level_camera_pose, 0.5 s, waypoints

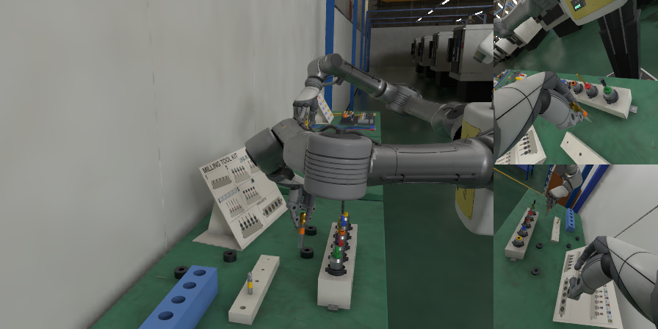R 212 271 1548, 0 100 0, -65 0 -76, 8, tips 17 34 123, 18 68 124, 7 47 80, -11 43 71. L 132 431 1049, -1 100 -1, -82 -1 -57, 1, tips 17 -38 134, 17 -62 135, 7 -49 68, -11 -47 60. Base. Camera 627, -1 25 97, 100 2 0
R553568637500600500435500424008t500500500i500500500m500500500r500500500 L533608512499600499418499443001t500500500i500500500m500500500r500500500 B500500500

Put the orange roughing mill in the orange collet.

Ri499500500 L563600536500600500418500443000t502485494i503516494
